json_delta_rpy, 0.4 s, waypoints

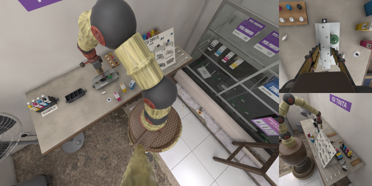R 554 2 945, -1 1 -100, -98 21 1, 47. Base. Camera 9 131 1649, 27 -28 -92, -73 -69 -1

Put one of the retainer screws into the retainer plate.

{"arm": {"position": {"x": 34.0, "y": -50.4, "z": 50.0}, "rotation": {"roll": -3.3, "pitch": -13.1, "yaw": 3.2}, "grip": 0.13}, "base": {"forward": 1.0, "left": 0.7, "turn_left": 0.0}}
